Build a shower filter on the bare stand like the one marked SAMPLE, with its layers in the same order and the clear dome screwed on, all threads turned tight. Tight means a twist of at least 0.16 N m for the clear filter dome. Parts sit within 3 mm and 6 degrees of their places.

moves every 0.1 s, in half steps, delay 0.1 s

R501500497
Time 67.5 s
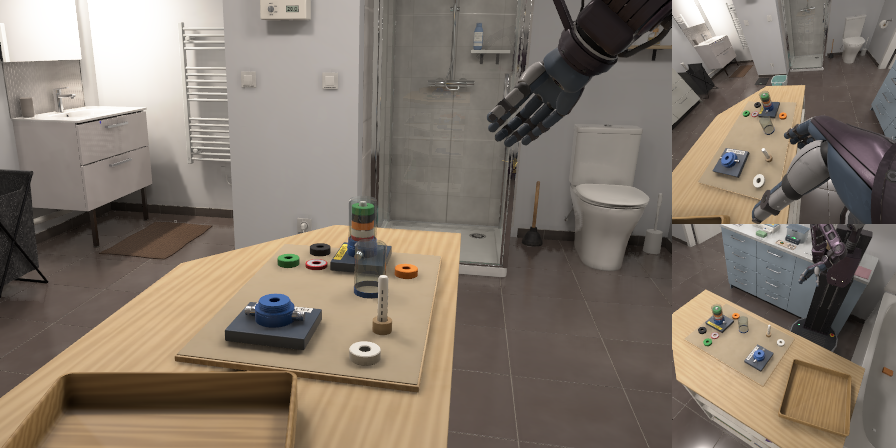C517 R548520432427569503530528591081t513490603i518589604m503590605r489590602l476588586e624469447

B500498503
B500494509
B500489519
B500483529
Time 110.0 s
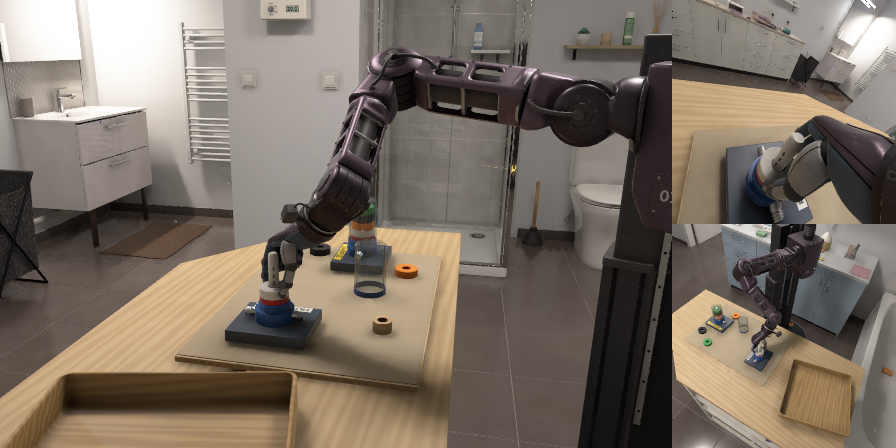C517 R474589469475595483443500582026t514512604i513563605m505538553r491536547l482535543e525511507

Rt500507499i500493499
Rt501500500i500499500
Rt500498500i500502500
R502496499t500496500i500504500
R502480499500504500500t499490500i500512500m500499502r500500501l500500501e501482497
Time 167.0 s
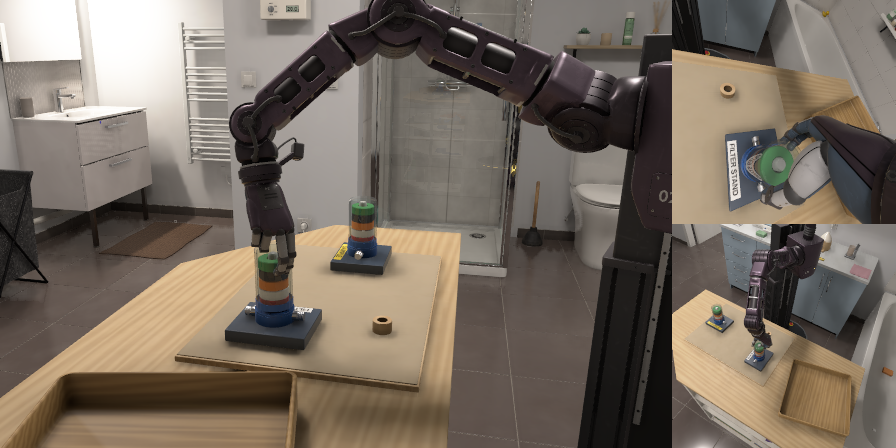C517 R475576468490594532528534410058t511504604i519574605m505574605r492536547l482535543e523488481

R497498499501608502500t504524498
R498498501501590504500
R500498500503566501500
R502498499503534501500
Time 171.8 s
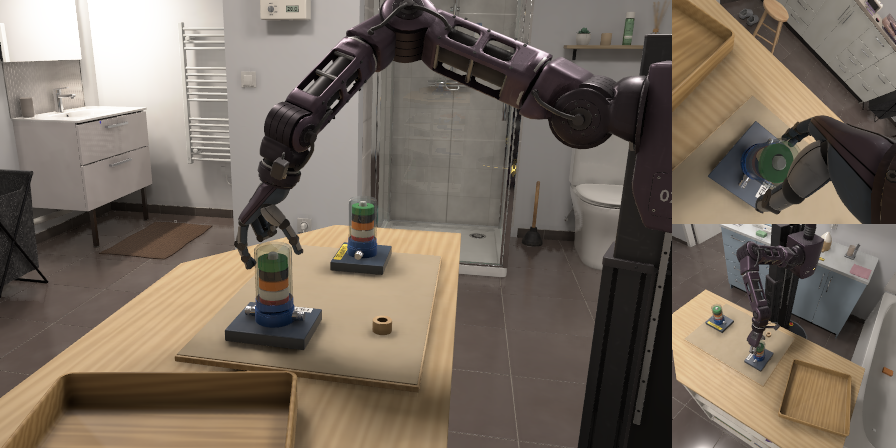C517 R474576469534594491410535525065t513501604i520578605m506579605r492534555l482532550e528491501

Rt500505500i500494500m500495500
Rt500501500i500499500m500495500
R502498499500502500500m500498500
R504498499500520500500t500510500i499495500m500497500
R504498499500546500500t501519499i499490500m500493499r500500497l500500498
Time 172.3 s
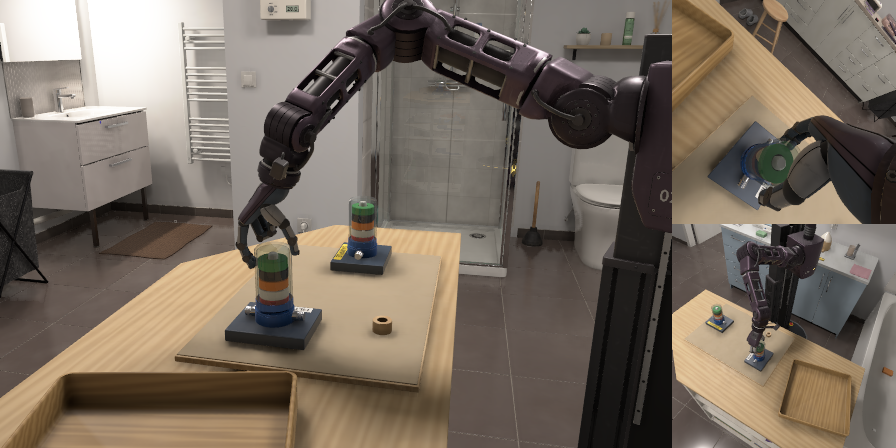C517 R474576469533594491410535526062t512502604i520577605m506576605r492534555l482532550e528490501

R504498500500576500500t502526498i499487500m499489499
R505498502500598500500t502524498i499487500m499488499e491486459
R505500502500608500500t503524498i499485500m500487499r500500498l501500498
R505500502500612500500t503524497m500487498r500500498
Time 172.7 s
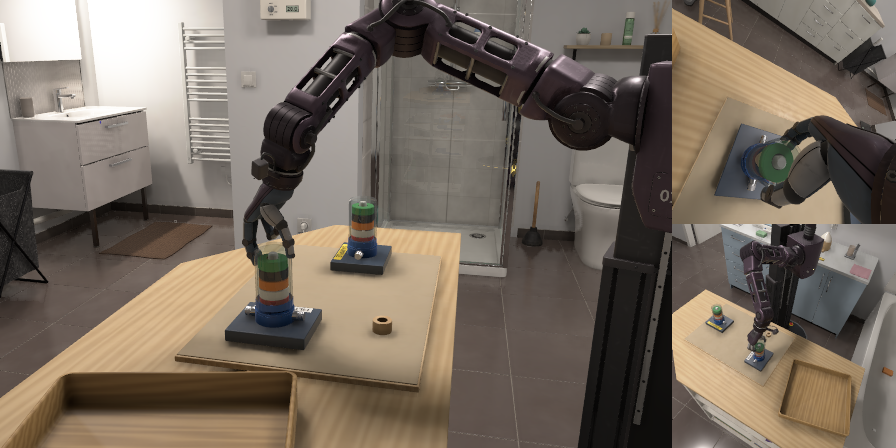C517 R475576469520594472445534576058t512506604i520576605m505575605r492534552l482532547e526487493

R505498502500610500500r500500498l501501498
R507500502500610500500
R506500500498612501500r499500498l500500498e488508468
R506498500498610501500
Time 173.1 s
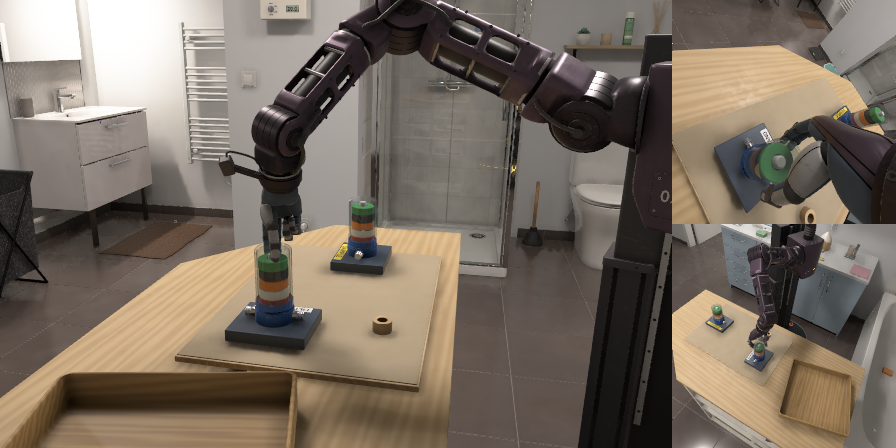C517 R475577469494594467514534593057t512505604i520575605m505575605r492534550l483533545e524488485

R506498500497612499500
R506498498497610499500r500501498l500501499
R506500498498610501500
R506500498498610501500
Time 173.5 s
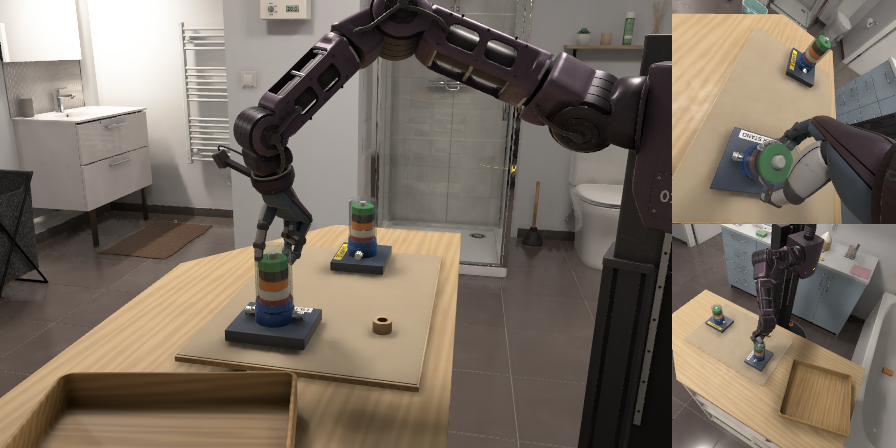C517 R475577469473594480576534556057t512505604i520575605m505575605r492535548l482534544e522491481

R506498498498610501500
R505498496498612501500
R503498497499610503500r500501499l500501499
R503498497499612503500e500500504
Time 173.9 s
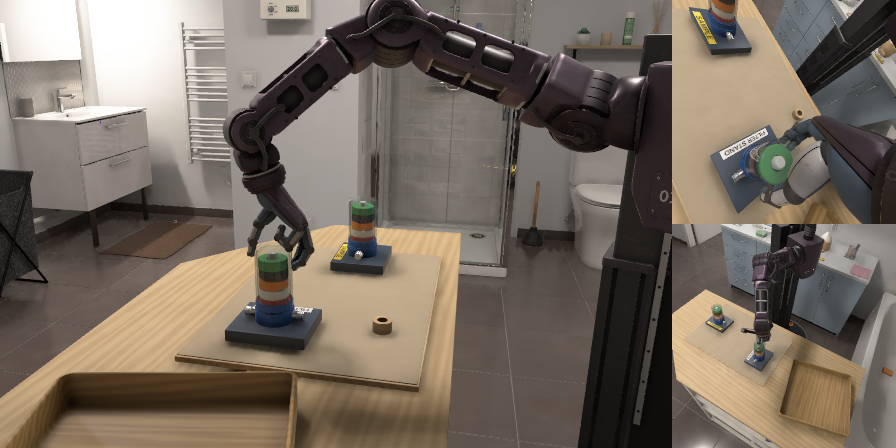C517 R475577468467594505593534486058t512505604i520575605m505574605r492535548l482534543e521493481

R503498497499612503500
R501498497501612502500
R501498497501610502500
R501498497501610502500
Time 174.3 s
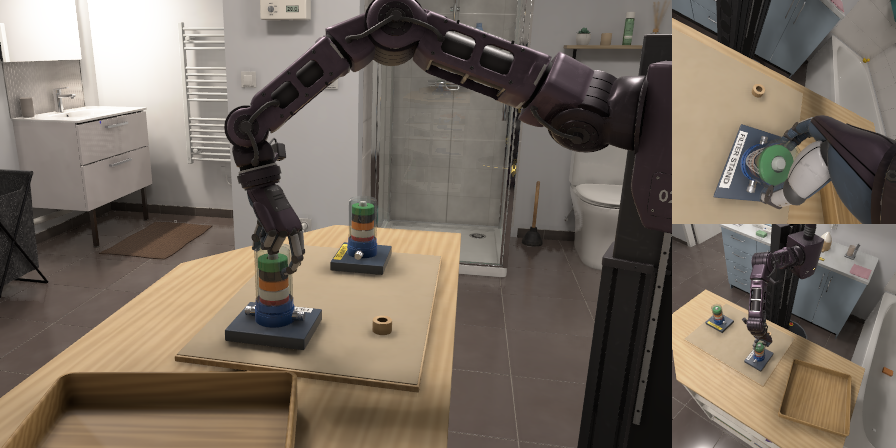C517 R474577468478594526563534430058t511505604i520575605m505574605r492536547l482535543e522491482

R499498498499610503500
R500498500501608502500t505526497m500489499
R500498500501590502500
R502498499501564502500
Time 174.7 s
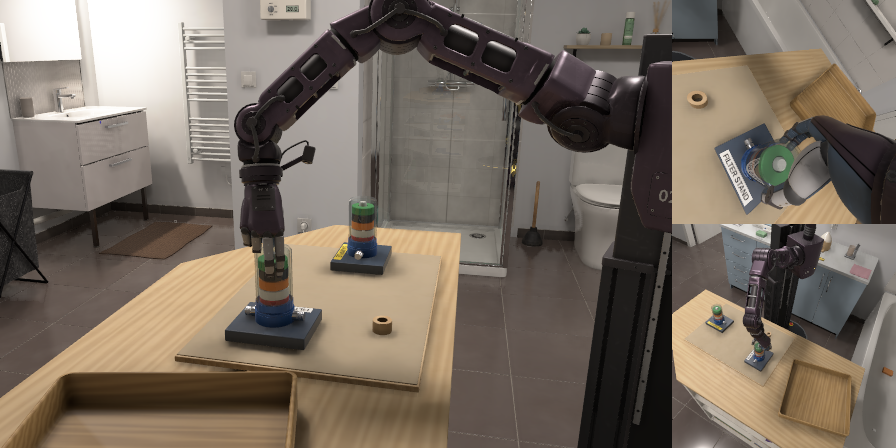C517 R474577468504594533492534406058t511505604i520575605m505575605r492536547l482535543e524486481

R502498499501536502500
R504498499503514501500
hold
hold
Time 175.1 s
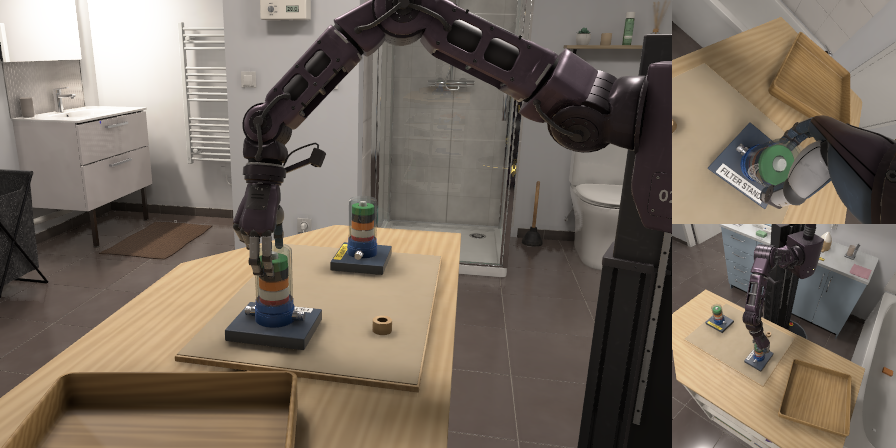C517 R474577469509594532476534409058t512505604i520575605m505575605r492536547l482535543e524485480

R504498499500500500500
hold
hold
hold
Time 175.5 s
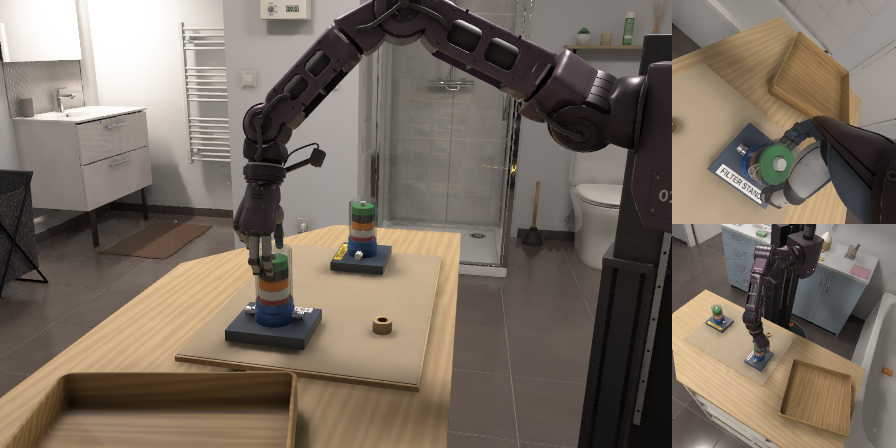C517 R474577469509594532476533409057t512505604i520575605m505574605r492536547l482535543e524485480

R504498499503498501500t504521498i498488500m500490499
R506498498t502509500i499495500m500496500
Rt500499500i500501500m500501500
Rt500497500i501503500m500503500
Rt500496500i501505500m500505500
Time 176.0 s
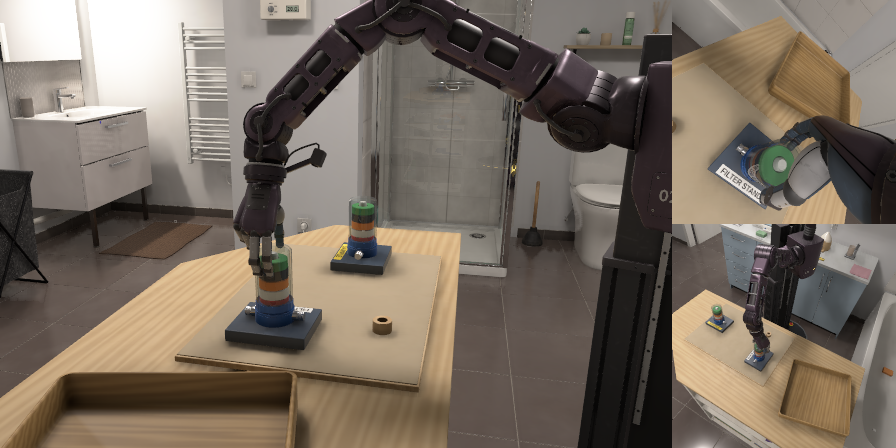C517 R474577468509594532476533409062t511502604i520576605m505576605r492536547l482535543e524485480

Rt501493500i500508500m500508500r500500502l500500502
Rt501493500i500504500m501505500r500499503l500499503
Rt501497500r500498504l500498505
Rr500499505
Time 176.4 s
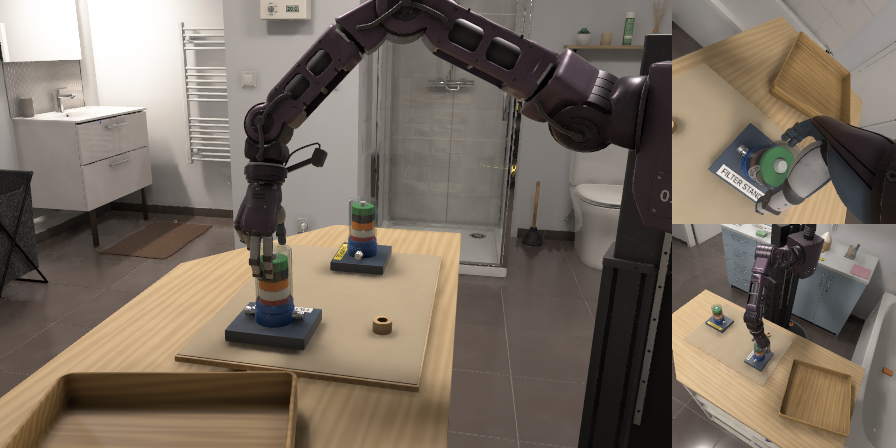C517 R475577468509594533477534409075t512495604i520582605m506582605r492534551l482533547e524485480

R501500502t500502500l500500503
Rr500500503l500500501
Rl501500501
Rr500500502l501500501
hold
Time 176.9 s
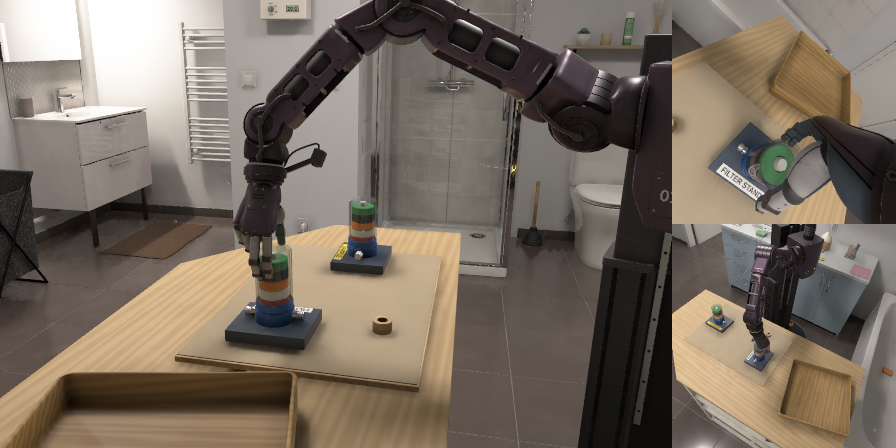C517 R474577469508594533477534409073t512497604i520582605m506582605r492534555l482533549e524485480

Rl500500501
R504498500500488500500
R504498500500468500500
R506500498500440500500
R506500498500414500500
